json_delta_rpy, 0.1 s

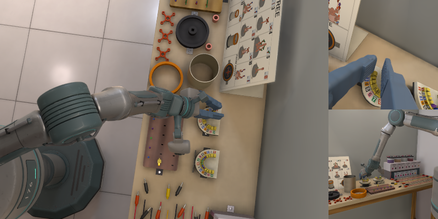R 733 303 85, 81 2 -59, 12 -98 13, 15. Base. Camera 559 135 1301, 0 13 -99, 99 13 1

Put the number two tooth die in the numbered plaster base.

{"arm": {"position": {"x": -0.4, "y": -3.8, "z": 0.8}, "rotation": {"roll": -0.5, "pitch": 0.2, "yaw": 0.3}}}
